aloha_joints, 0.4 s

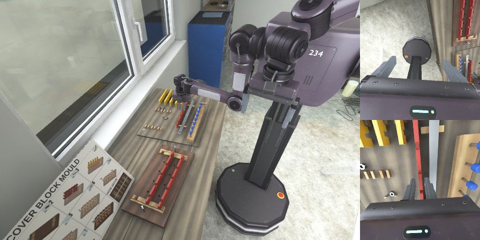R joints -2 -7 85 102 16 -95 57, 75 -568 75, 0 0 -100, -36 93 0, 20. L joints 159 4 -126 110 -34 55 -158, 375 -24 479, 0 0 -100, 0 -100 0, 110. Torso joints 854. Base. Camera 854 46 854, -58 -47 -66, -60 80 -5
[2.774, 0.062, -2.200, 1.922, -0.600, 0.957, -2.752, 1.00, -0.028, -0.120, 1.486, 1.777, 0.286, -1.656, 1.000, 0.18, 0.854, 0.000, 0.000, 0.000]

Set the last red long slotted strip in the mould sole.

[2.774, 0.063, -2.201, 1.922, -0.600, 0.957, -2.752, 1.00, -0.019, -0.105, 1.532, 1.738, 0.278, -1.631, 0.967, 0.18, 0.854, 0.000, 0.000, 0.000]
